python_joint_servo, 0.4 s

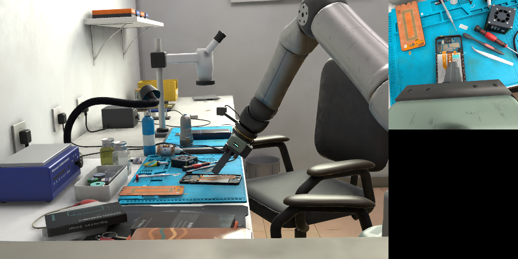R joints 70 51 1 83 54 40 78, 384 -587 832, 59 -9 -80, -15 -99 0, 0. Torso joints 476. Camera 344 693 1195, 8 -98 -19, -100 -7 -4
arm.servo_j([1.228, 0.897, 0.023, 1.445, 0.936, 0.690, 1.362])
arm.gripper.move(0.000)
torso.move(0.476)

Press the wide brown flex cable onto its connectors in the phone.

arm.servo_j([1.232, 0.916, 0.029, 1.441, 0.944, 0.677, 1.346])
